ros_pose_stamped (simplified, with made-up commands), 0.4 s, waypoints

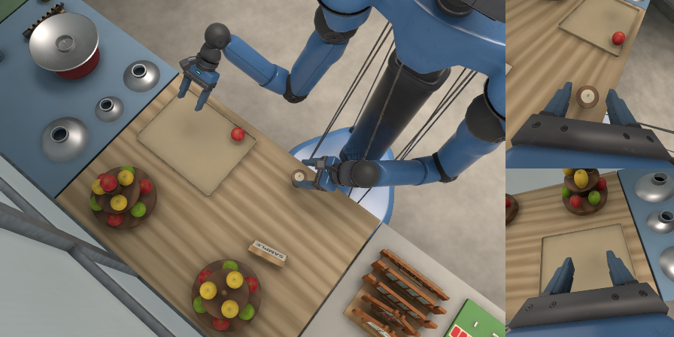R 376 -498 173, 67 0 -74, 0 -100 0, 61. L 327 -86 107, 23 -68 -70, -95 -32 0, 64. Base. Camera 760 61 1373, -26 -21 -94, -62 78 0
right_pose: {position: {x: 0.3756, y: -0.4982, z: 0.1726}, orientation: {x: 0.932, y: 0.000, z: 0.362, w: 0.002}}
right_gripper: {position: 0.0610}
left_pose: {position: {x: 0.3268, y: -0.0856, z: 0.1071}, orientation: {x: 0.748, y: -0.536, z: 0.317, w: 0.228}}
left_gripper: {position: 0.0643}
base: {forward: 0.0000, left: 0.0000, turn_left: 0.000}

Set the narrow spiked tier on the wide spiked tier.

right_pose: {position: {x: 0.3758, y: -0.4982, z: 0.1725}, orientation: {x: 0.932, y: 0.000, z: 0.362, w: 0.002}}
left_pose: {position: {x: 0.3301, y: -0.0960, z: 0.0617}, orientation: {x: 0.749, y: -0.536, z: 0.317, w: 0.227}}
